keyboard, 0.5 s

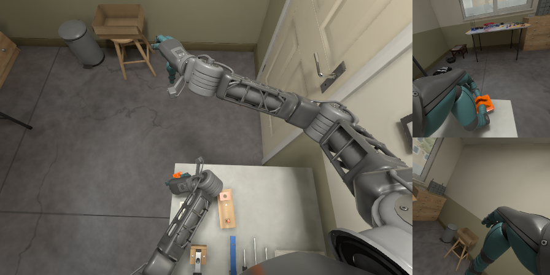R -137 481 443, -41 83 38, -41 -54 74, 96, tips 15 -12 123, 21 106 124, 4 106 125, -13 107 122. L -121 826 135, -15 91 38, 93 0 37, 9, tips 18 -30 106, 18 -63 108, 6 -45 62, -10 -43 56. Base. Camera 844, 0 93 36, 100 0 0

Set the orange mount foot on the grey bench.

L> d1 f4 x9
